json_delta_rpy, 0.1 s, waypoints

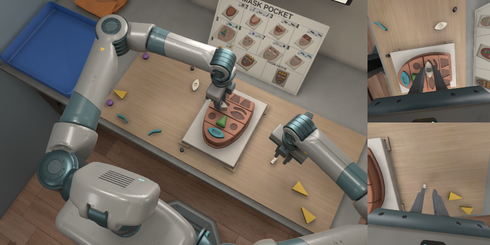R 507 -247 85, -1 0 -100, -25 -97 0, 25. L 572 35 134, -1 0 -100, 100 0 -1, 26. Base. Camera 66 -211 1264, 30 26 -92, 51 -86 -8

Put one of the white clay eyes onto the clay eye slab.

{"right": {"position": {"x": -0.1, "y": -2.7, "z": -1.0}, "rotation": {"roll": -0.2, "pitch": 0.0, "yaw": 0.0}}, "left": {"position": {"x": 1.8, "y": -2.0, "z": -3.0}, "rotation": {"roll": -0.3, "pitch": -0.4, "yaw": 0.0}, "grip": 0.16}, "base": {"forward": 0.2, "left": -0.4, "turn_left": 0.0}}
